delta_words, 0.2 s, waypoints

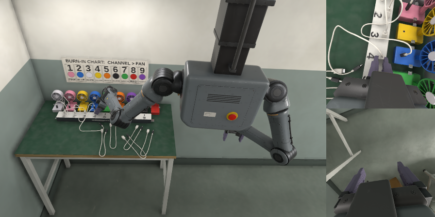R 526 1073 1034, 0 100 0, 100 0 -4, 94. L -399 1070 1240, -53 85 -1, -3 0 100, 15. Base. Camera 1133, 4 63 77, 100 -7 0

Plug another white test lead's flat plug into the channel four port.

R right 1 L down 8 tipaway 0 close 15 B500500500
